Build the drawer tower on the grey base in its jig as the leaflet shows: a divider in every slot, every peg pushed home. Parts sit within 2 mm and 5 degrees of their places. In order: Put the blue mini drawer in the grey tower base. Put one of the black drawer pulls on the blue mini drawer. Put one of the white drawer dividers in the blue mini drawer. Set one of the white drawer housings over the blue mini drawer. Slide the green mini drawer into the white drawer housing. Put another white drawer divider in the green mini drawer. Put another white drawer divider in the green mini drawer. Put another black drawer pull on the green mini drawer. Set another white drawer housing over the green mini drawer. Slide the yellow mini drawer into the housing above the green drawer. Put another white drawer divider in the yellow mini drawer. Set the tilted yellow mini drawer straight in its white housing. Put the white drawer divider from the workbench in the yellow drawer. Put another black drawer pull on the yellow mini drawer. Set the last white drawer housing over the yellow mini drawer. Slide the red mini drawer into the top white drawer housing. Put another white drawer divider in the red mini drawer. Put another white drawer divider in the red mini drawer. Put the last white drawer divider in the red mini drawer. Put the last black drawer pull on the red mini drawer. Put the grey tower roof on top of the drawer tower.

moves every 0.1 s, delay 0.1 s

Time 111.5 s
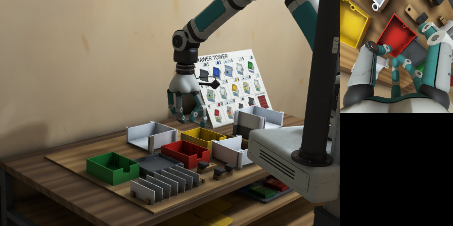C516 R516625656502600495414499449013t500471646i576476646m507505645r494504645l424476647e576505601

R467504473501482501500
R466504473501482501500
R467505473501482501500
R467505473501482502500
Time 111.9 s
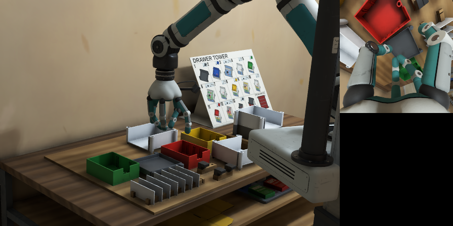C516 R500628644503600497432500427013t500471646i576476646m507505645r494504645l424476647e569508597

R467505473500482502500
R466504473500482501500
R466504473501483501500
R467504473501483502500
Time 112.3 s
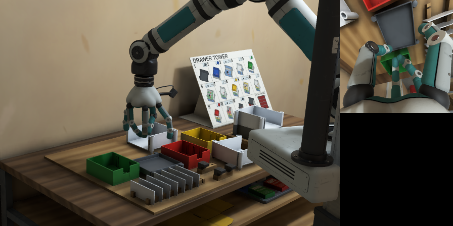C516 R485630632502600499455500411013t500471646i576476646m507505645r494504645l424476647e561512592

R467505473500482502500
R468505474500483501500
R472508477500486501500
R478511482500489501500
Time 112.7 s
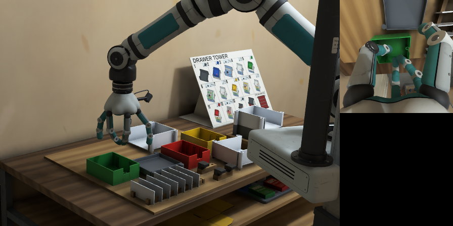C516 R470633621501600500480500402013t500471646i576476646m507505645r494504645l424476647e552518588

R488512489500494501500
R496511495
R500506498
R501502499
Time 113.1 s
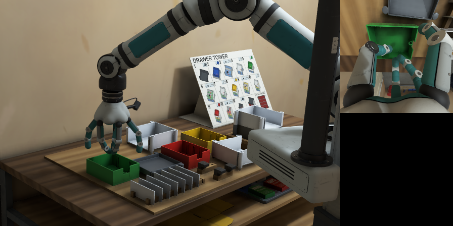C516 R465638617501600500488500401013t500471646i576476646m507505645r494504645l424476647e547523587

hold
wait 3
R502498500
hold
hold
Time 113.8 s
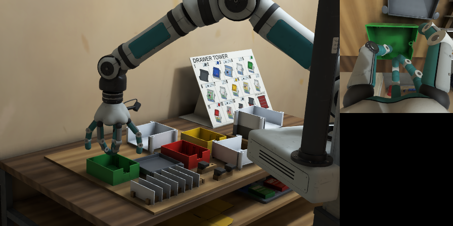C516 R465639617500600500488500401013t500471646i576476646m507505645r494504645l424476647e547523587

hold
Ri484505502l515504502
hold
Ri486504501l513504501
Ri490503499l509503499
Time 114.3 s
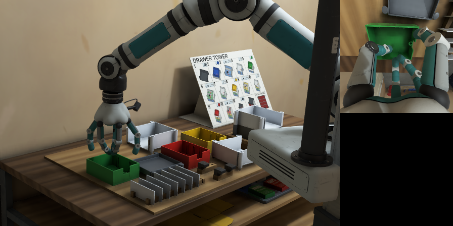C516 R465639617500600500488500401013t500471646i563480648m507505645r494504645l436479648e547523587

Ri493502499l507502499
Rl506502499
Rl503501499
hold
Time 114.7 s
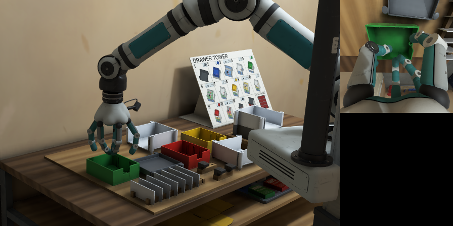C516 R465639617500600500488500401013t500471646i555482647m507505645r494504645l445482647e547523587

hold
R502504499
R502511498
R501517498
R500519498
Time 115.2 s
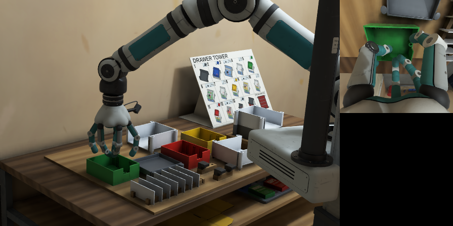C516 R465641616500600500488500401013t500471646i555482647m507505645r494504645l445482647e546524587

R501515498
R501509499
hold
hold
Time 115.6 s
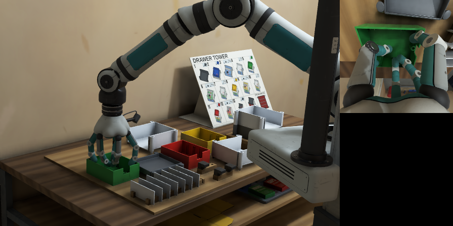C516 R465648616500600500488500401013t500471646i555482647m507505645r494504645l445482647e544528587

hold
hold
Ri515495500l485495500
hold
Ri514495499l487496500
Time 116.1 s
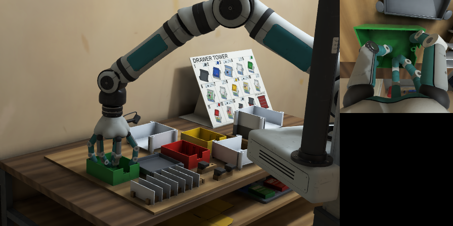C516 R465649616500600500488500401013t500471646i558481647m507505645r494504645l442481647e544528587

Ri514496498l487496499
Ri519495496l483496497
Ri520497496l480496496
Ri521499495l479498495
